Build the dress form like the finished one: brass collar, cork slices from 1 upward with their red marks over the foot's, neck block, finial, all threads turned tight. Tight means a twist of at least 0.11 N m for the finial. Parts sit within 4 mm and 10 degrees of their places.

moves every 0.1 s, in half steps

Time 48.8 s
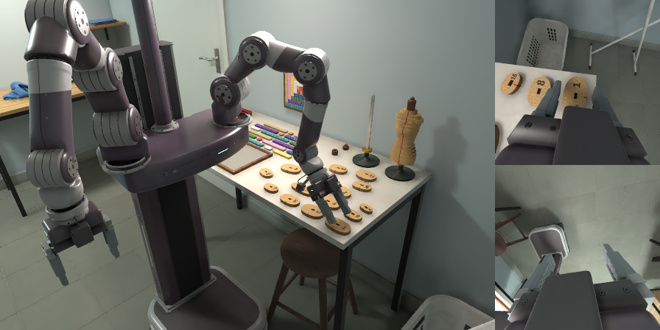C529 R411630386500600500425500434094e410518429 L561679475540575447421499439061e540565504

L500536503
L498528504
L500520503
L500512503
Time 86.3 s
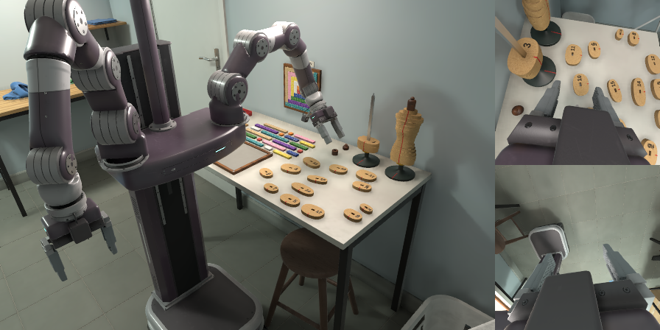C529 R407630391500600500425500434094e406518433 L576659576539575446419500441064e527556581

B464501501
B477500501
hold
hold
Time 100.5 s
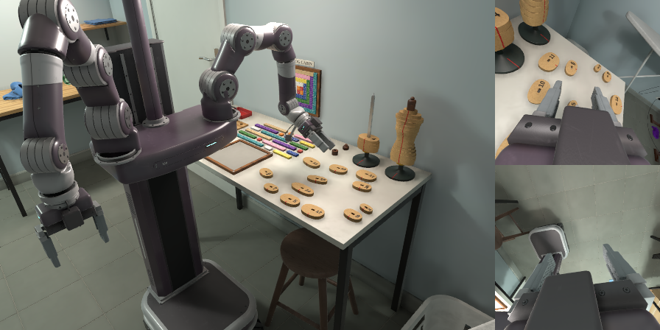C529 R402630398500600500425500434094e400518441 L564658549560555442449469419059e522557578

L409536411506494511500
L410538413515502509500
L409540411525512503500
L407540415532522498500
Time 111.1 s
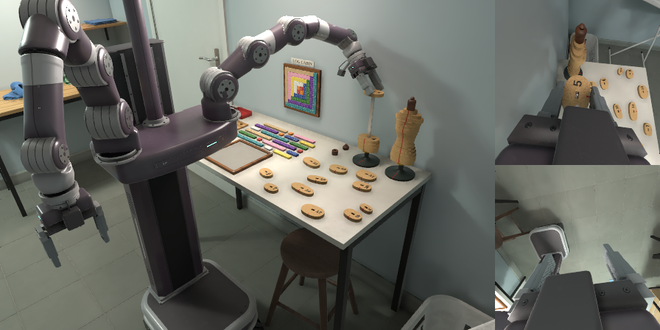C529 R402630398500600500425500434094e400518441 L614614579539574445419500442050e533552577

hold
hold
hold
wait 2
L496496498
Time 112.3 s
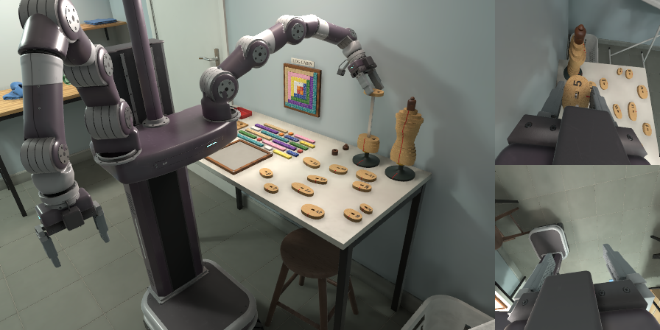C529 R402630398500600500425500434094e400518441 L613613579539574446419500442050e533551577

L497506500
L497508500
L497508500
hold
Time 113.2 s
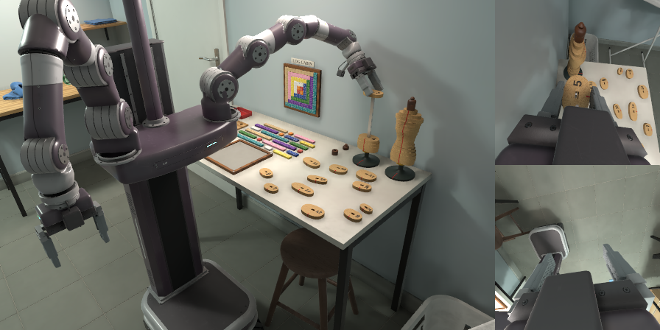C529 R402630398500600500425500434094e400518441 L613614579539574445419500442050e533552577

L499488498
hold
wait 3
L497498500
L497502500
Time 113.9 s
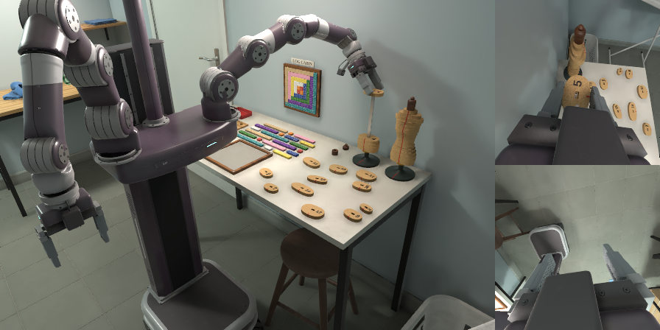C529 R402630398500600500425500434094e400518441 L613613579539574446419500442050e533551577

L497508500
L497510500
L497508500
hold
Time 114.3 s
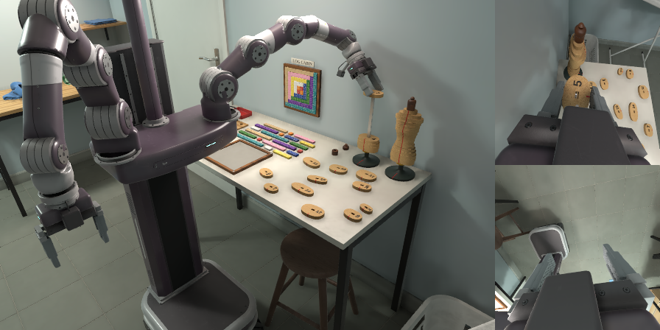C529 R402630398500600500425500434094e400518441 L613615579539574446419500442050e533552577

hold
hold
L497500500
L497494500
L497490500
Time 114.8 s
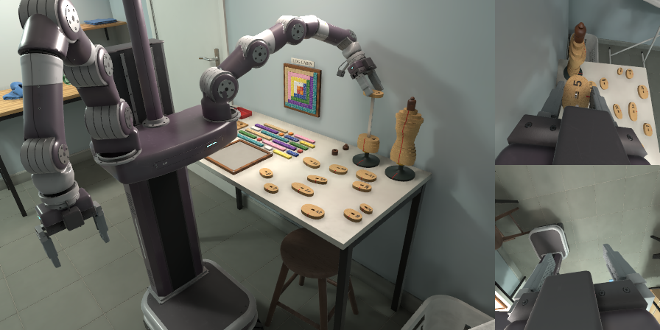C529 R402630398500600500425500434094e400518441 L613614579539574446419500442050e533552577

L497488500
hold
hold
hold
L500498500
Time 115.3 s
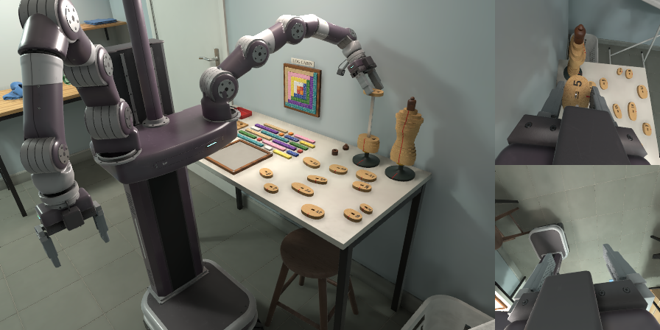C529 R402630398500600500425500434094e400518441 L613613579539574446419500442050e533551577

hold
L498502501
L497508500
L497510500
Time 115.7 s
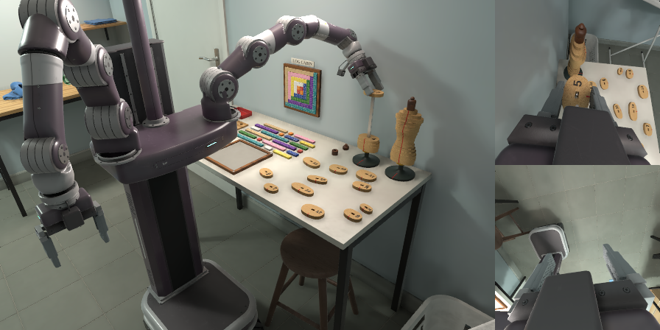C529 R402630398500600500425500434094e400518441 L613614579539574445419500442050e533552577

L497508500
hold
hold
hold
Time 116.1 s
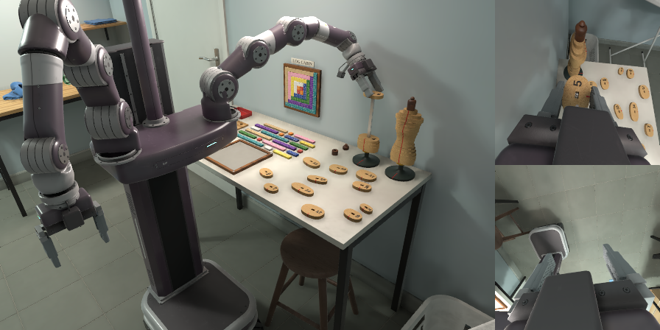C529 R402630398500600500425500434094e400518441 L613616579539574445419500442050e533553578

L497522500
L497548500
L497580500
L498600501
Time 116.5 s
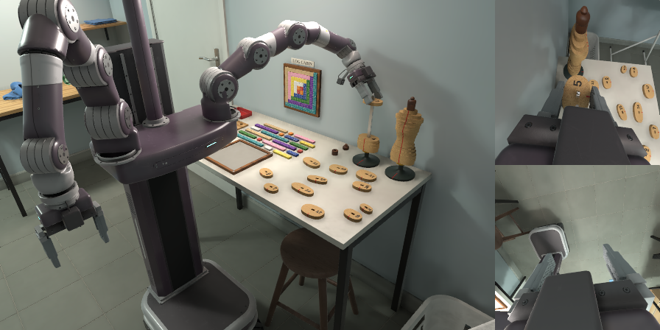C529 R402630398500600500425500434094e400518441 L613625579539574445418500442050e535557578

L498608501
L497610500
L497598500
L497582500
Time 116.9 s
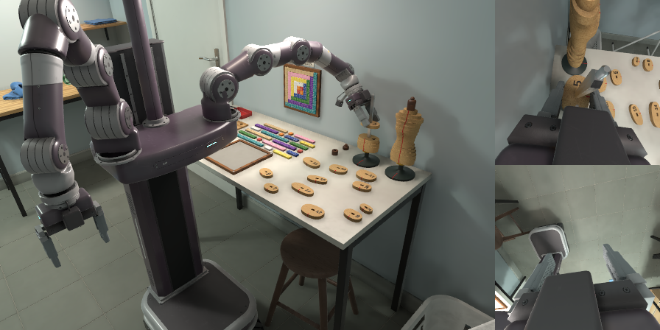C529 R402630398500600500425500434094e400518441 L613648579538574445418499442050e538572580

L497560500
L497538500
L497520500
L497510500
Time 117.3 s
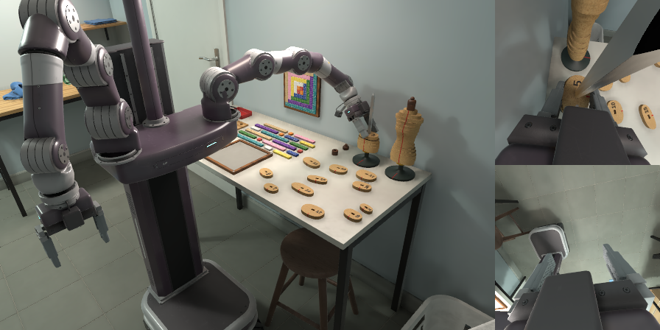C529 R402630398500600500425500434094e400518441 L613658578539574445418500442050e539579581

hold
hold
L497500500500500500510
L497500500500500500509
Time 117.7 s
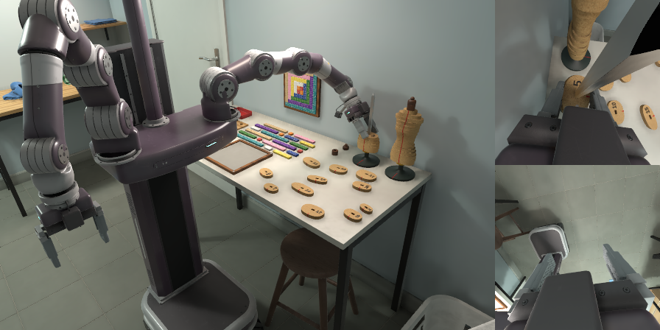C529 R402630398500600500425500434094e400518441 L613659578539574446419500442058e539580581

hold
hold
L497492502
L490478513
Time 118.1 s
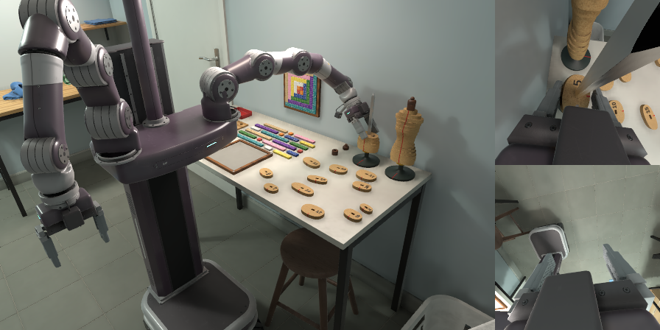C529 R402630398500600500425500434094e400518441 L613659579539574445419500442059e539580581

L477460526500498500500
L455444533496494501500
L435438531488490502494
L425458496483482501500
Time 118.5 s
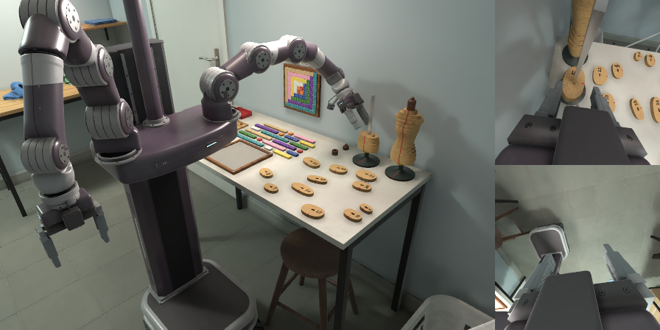C529 R402630398500600500425500434094e400518441 L605649585541572445421498438053e533567584

L427488450480476503500
L443514415484480502500
L464528396490484500500
L480544385496488501500
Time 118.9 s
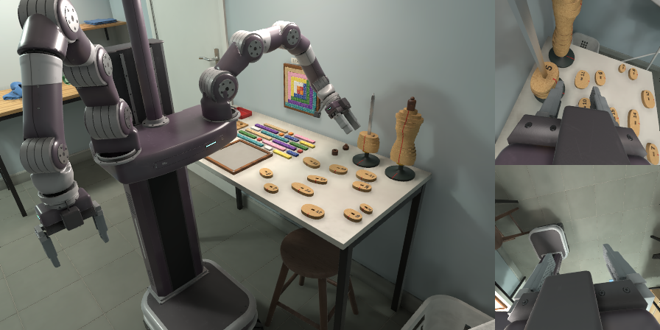C529 R402630398500600500425500434094e400518441 L594650569550566444432490428053e529556579

L492556384501490502500
L500566388507494502500
L503568391511496501500
L501564402514498502500
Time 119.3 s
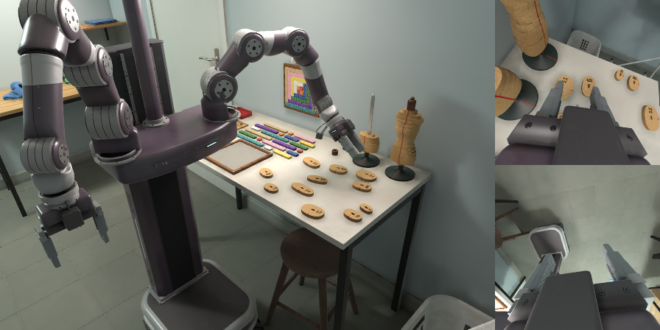C529 R402630398500600500425500434094e400518441 L594663545552569450436492424053e535561564

L501554418514500502500
L501538440511500501500
L500524462507500499500
L500514477504502499500
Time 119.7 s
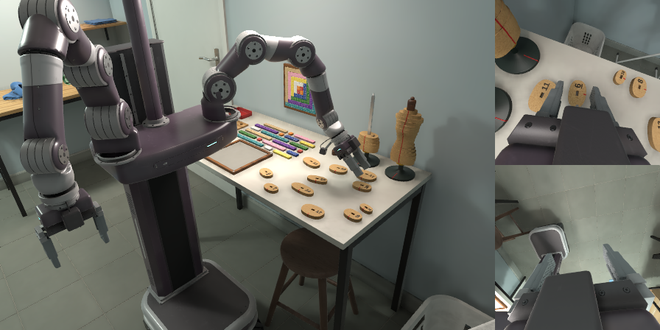C529 R402630398500600500425500434094e400518441 L594672532551573455436498423053e538566553

L499508486504502499500
L499504493
L499500496
hold
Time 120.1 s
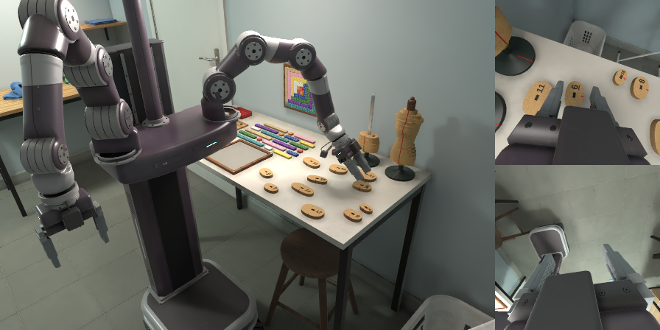C529 R402630398500600500425500434094e400518441 L595674529551574457435500424053e538567551

hold
hold
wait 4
L500516500
L502534499500502500500
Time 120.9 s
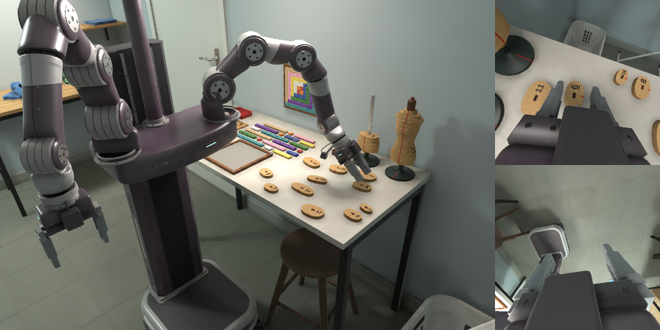C529 R402630398500600500425500434094e400518441 L595677529551574457435500424053e539568551

L502540499
L501536502
L498528501
L497520502
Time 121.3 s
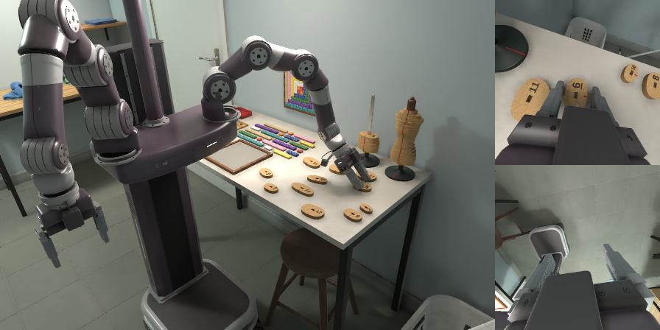C529 R402630398500600500425500434094e400518441 L595684529550574456435500424053e540576551

L497512502
L498506501
hold
hold
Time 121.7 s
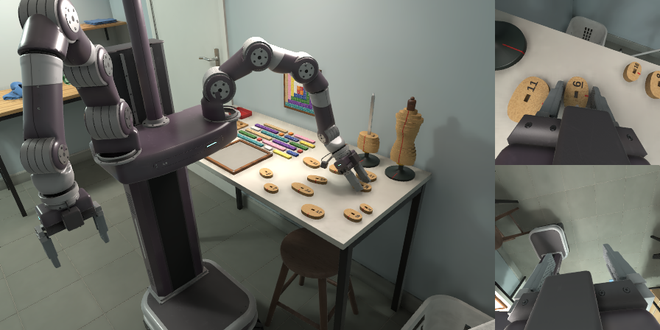C529 R402630398500600500425500434094e400518441 L595686529551574456435500424053e541578551

L498498501500500500481
hold
hold
hold
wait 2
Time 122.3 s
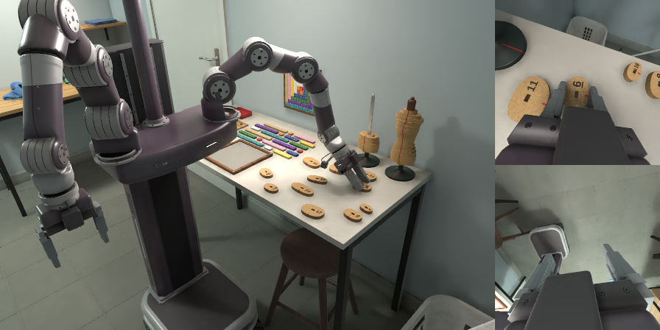C529 R402630398500600500425500434094e400518441 L595686529550574456435500424044e541578551

L497472500
L498444501
L502412506498500497500
L507386515493502495500
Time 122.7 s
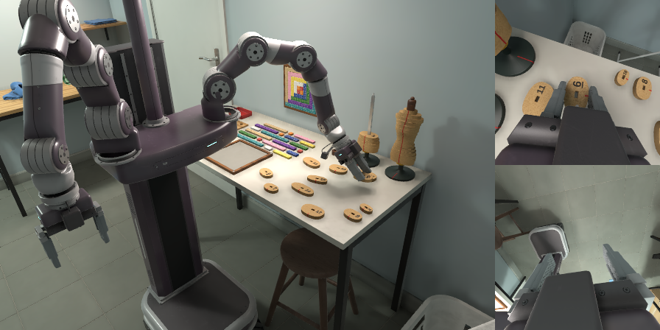C529 R402630398500600500425500434094e400518441 L596672530552573456435500424044e539569551

L515372529487504493500
L521372542481506489500
L524374550483508488500
L525376554484512487500
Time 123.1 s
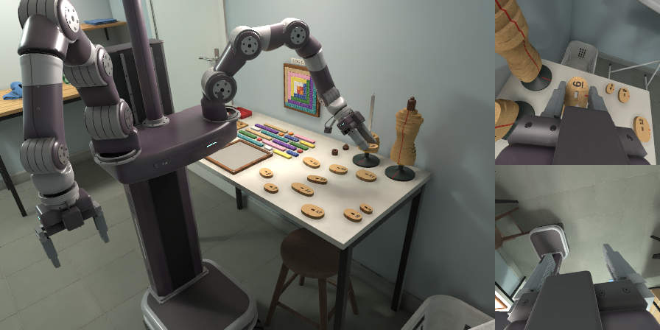C529 R402630398500600500425500434094e400518441 L599649537555565447432497426044e533552559

L526378556487514487500
L526378561491518489500
L525384564497520492500
L525388570501520494500
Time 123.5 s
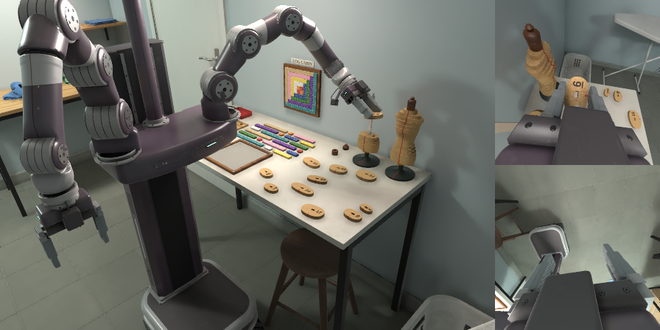C529 R402630398500600500425500434094e400518441 L605624550552558437424498435044e529543567

L525394577509518498500
L524406585515514503500
L523432587519508511500
L520460583520500515500
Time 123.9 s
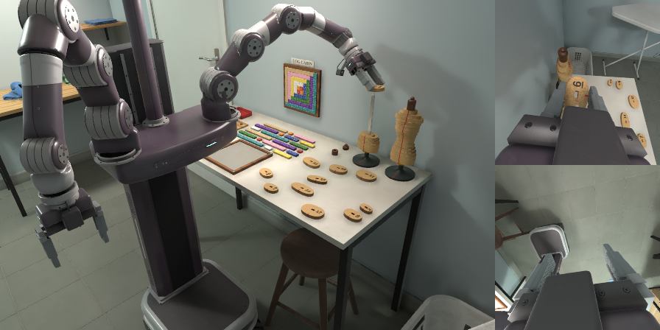C529 R402630398500600500425500434094e400518441 L611605570542567439417501444044e528542573

L517482563516496513500
L510494538511496507500
L505498519507498505500
L502498512
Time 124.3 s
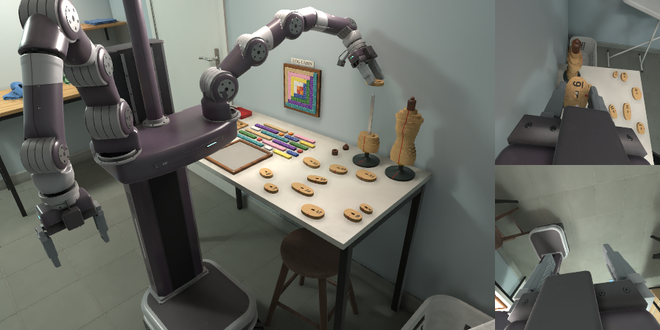C529 R402630398500600500425500434094e400518441 L613604578539574445419500442044e531547576

L499498506
L498498504
L498498501503500500500
hold
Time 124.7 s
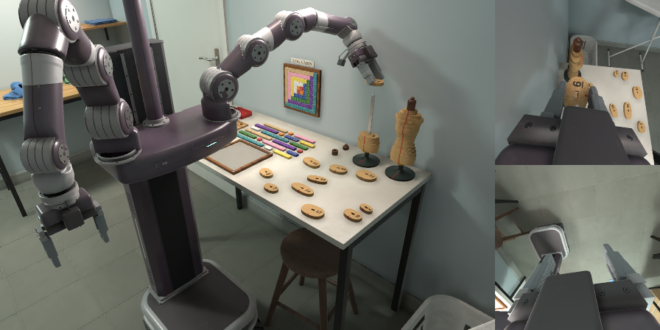C529 R402630398500600500425500434094e400518441 L613604579539575446419500442044e531548577

L497498500500500500500
L497498500
hold
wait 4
L496496498
